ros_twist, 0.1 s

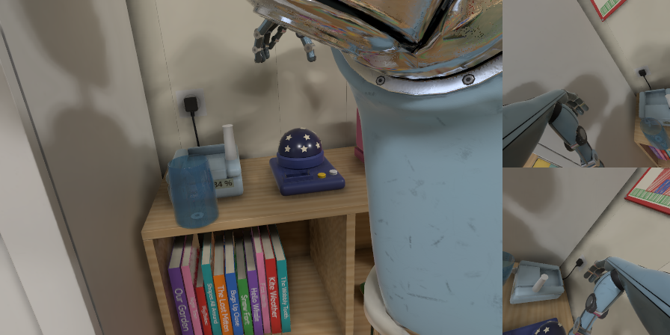R 457 -300 295, 2 0 -100, 100 5 2, 108, tips 16 23 126, 25 155 127, 7 155 127, -11 156 122, -28 156 103. L 419 106 430, 0 0 -100, -100 0 0, 108, tips 16 -23 126, 25 -155 127, 6 -155 127, -11 -156 122, -28 -156 103. Camera -1 348 343, 63 -69 -36, -76 -64 -9

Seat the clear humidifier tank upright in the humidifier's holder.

right_twist: {linear: {x: 0.050, y: 0.219, z: -0.069}, angular: {x: 0.03, y: -0.07, z: 0.29}}
right_gripper: {position: 0.108}
right_thumb: {thumb_x: 0.000, thumb_y: 0.000, thumb_z: 0.000}
right_index: {index_x: 0.000, index_y: 0.000, index_z: 0.000}
right_middle: {middle_x: 0.000, middle_y: 0.000, middle_z: 0.000}
right_ring: {ring_x: 0.000, ring_y: 0.000, ring_z: 0.000}
right_little: {little_x: 0.000, little_y: 0.000, little_z: 0.000}
left_twist: {linear: {x: 0.000, y: 0.000, z: 0.000}, angular: {x: 0.00, y: 0.00, z: 0.00}}
left_gripper: {position: 0.108}
left_thumb: {thumb_x: 0.000, thumb_y: 0.000, thumb_z: 0.000}
left_index: {index_x: 0.000, index_y: 0.000, index_z: 0.000}
left_middle: {middle_x: 0.000, middle_y: 0.000, middle_z: 0.000}
left_ring: {ring_x: 0.000, ring_y: 0.000, ring_z: 0.000}
left_little: {little_x: 0.000, little_y: 0.000, little_z: 0.000}
